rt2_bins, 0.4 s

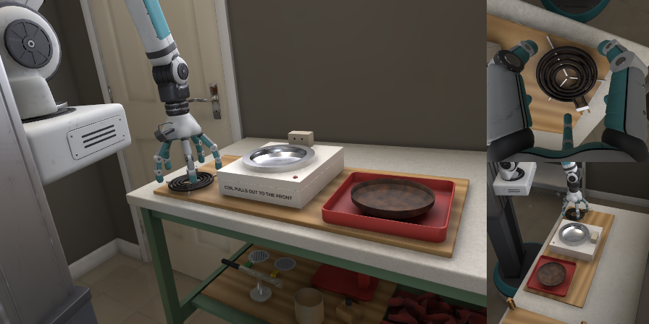R 431 -49 920, 0 0 -100, 80 60 0, 145, tips 0 -80 147, 76 -25 147, 47 65 147, -47 65 147, -77 -25 147. Base. Camera -338 -517 1211, 88 35 -31, 33 -94 -12

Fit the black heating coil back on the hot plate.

0 129 127 125 128 128 128 23 128 129 128 127 128 128 127 127 128 129 128 128 129 129 128 128 128 128
